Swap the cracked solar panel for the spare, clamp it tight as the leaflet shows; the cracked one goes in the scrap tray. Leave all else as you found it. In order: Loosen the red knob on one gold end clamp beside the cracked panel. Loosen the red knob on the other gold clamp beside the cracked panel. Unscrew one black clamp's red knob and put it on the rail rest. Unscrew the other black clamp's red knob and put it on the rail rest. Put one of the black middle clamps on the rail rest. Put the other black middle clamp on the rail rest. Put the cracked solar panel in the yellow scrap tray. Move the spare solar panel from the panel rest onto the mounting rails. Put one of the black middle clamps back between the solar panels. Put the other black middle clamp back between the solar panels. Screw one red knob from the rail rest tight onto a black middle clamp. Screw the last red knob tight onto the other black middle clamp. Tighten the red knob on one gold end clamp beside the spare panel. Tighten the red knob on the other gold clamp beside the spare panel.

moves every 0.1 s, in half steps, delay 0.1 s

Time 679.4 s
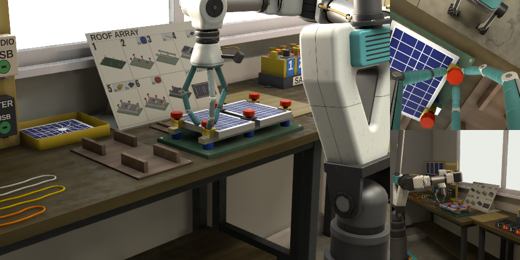C516 R507610649500600500425500434035t500477698i522513700m481513699e582539696

hold
Rt500499501
Rm499499500
R498498498500488500500t500499500
R498498498500466500500
R501498496500434500500e502500500
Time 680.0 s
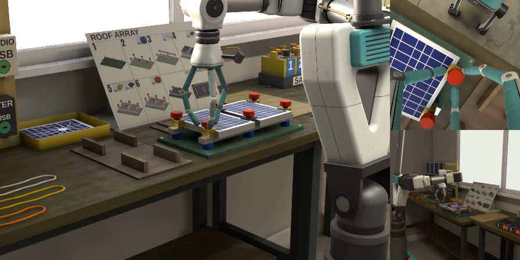C516 R507610649500600500427500431037t500475699i522513700m479512700e582540696

R501498496502400498500
R501498496502376498500
R501498496500364500500
R500500498500360500500
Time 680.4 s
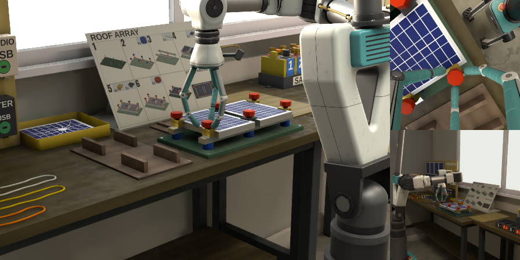C516 R507610649500600501482501402037t500475699i522513700m479512700e582540696

R500500498500360500500
R500500498500358500500
R499498496500358500500
R501498496500370498500t500504500i496497500m504498500e500506500
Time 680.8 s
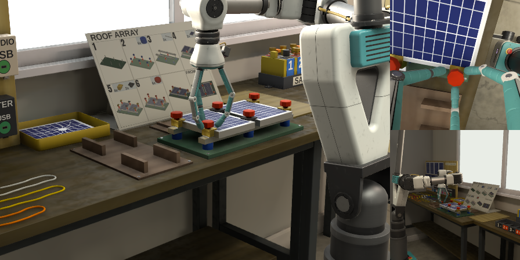C516 R508610649500600500548500413037t500475699i522513700m479512700e582542697

R501498496500390500500
R500498498500420500500t500504500i496497500m504497500
R500500498500454500500t500504500i495497500m501500500
Rt500504501i500499500
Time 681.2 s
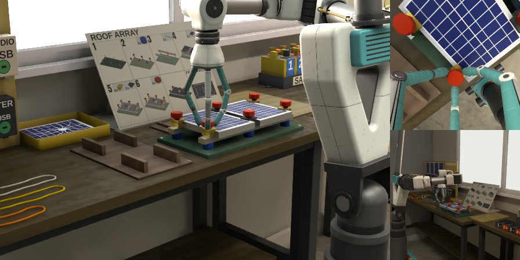C516 R508611648500600500589500454030t500479699i518511700m481510700e582543696

R498498498t500504501
Rt500507498i489492496m512493496
Rt500521491i469481486m530482487
Rt500527488i461477481m537478482
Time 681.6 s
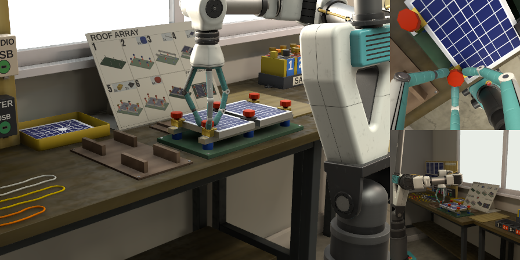C516 R508611649500600500591500459025t500482699i516511700m483510699e582543696

Ri463478481
Ri464478482m535479483
hold
hold
R499494496
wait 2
R499494496502522500500t500529487i460475478m539476479
R499494496502548500500t500533485i456472474m543473475
